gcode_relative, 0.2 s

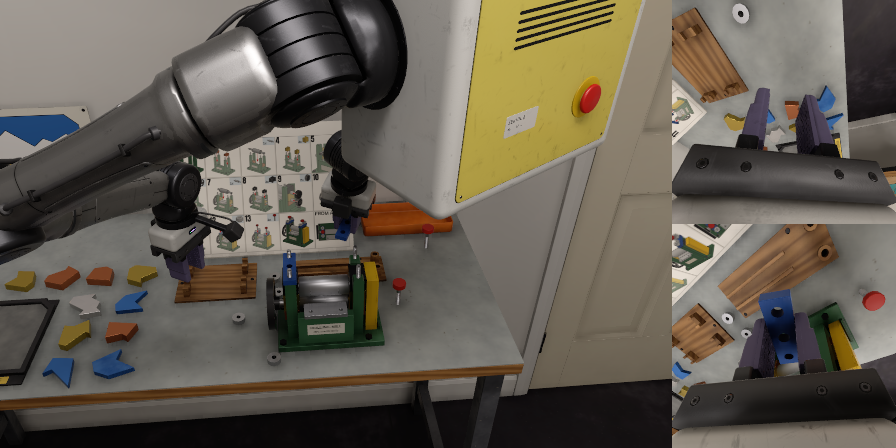R 338 -55 171, 19 -11 -98, -82 -57 -9, 24. L 372 273 190, 0 0 -100, -48 88 0, 30. Base. Camera -422 521 830, 66 -48 -57, -59 -81 -1

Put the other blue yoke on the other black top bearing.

T1 G91 G1 X-27.2 Y15.0 Z35.3 A0.7 B3.1 C5.8 S0.0
